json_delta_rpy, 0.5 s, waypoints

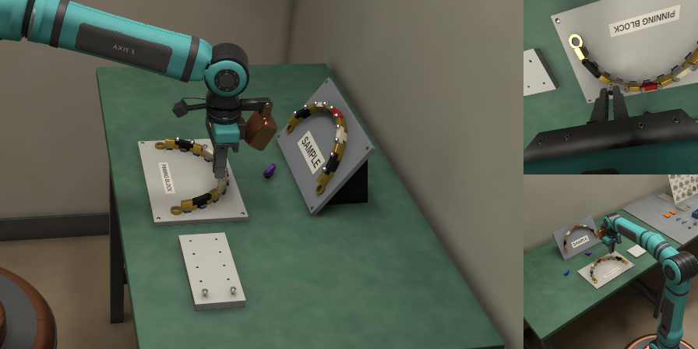R 645 58 78, 0 0 -100, -28 96 0, 10. Camera 738 -1435 1027, 0 84 -54, 99 6 9

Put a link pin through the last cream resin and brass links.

{"arm": {"position": {"x": 0.0, "y": 0.1, "z": -8.0}, "rotation": {"roll": 0.3, "pitch": -0.1, "yaw": 0.0}, "grip": 0.00}}
